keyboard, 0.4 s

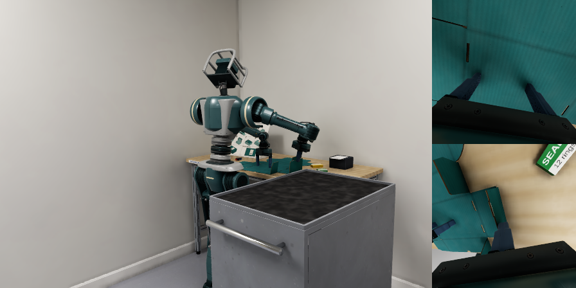R 524 449 2235, -17 97 16, 69 23 -68, 0. L 326 519 2429, 0 100 0, 72 0 -70, 96. Base. Camera 533, 0 14 99, 100 3 0

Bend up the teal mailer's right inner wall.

R> a37 f19 w36 i5 j5 L> a1 r4
